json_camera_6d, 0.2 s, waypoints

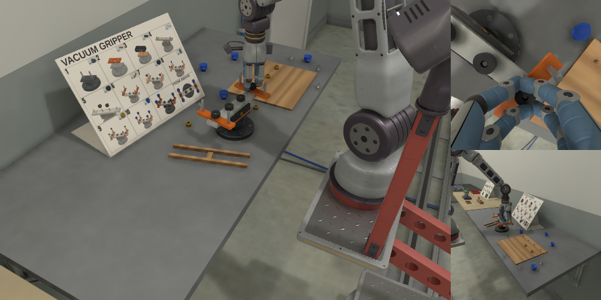R 85 -206 1219, 0 76 65, -9 -65 76, 0, tips 19 -10 148, 18 -2 143, -18 10 149, -18 3 143. Base. Camera 750, 0 -76 -65
{"arm": {"position": [0.085, -0.206, 1.219], "rotation": [-0.996, 0.059, -0.067, -0.090, -0.649, 0.756], "gripper": 0.000, "thumb": [0.019, -0.010, 0.148], "index": [0.018, -0.002, 0.143], "middle": [-0.018, 0.010, 0.149], "ring": [-0.018, 0.003, 0.143]}, "base": [0.000, 0.000, 0.000]}

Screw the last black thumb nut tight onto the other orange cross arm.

{"arm": {"position": [0.084, -0.205, 1.219], "rotation": [-0.997, -0.048, 0.059, 0.076, -0.650, 0.756], "gripper": 0.001, "thumb": [0.019, 0.016, 0.133], "index": [0.018, -0.025, 0.127], "middle": [-0.018, -0.027, 0.125], "ring": [-0.018, 0.026, 0.127]}, "base": [0.000, 0.000, 0.000]}
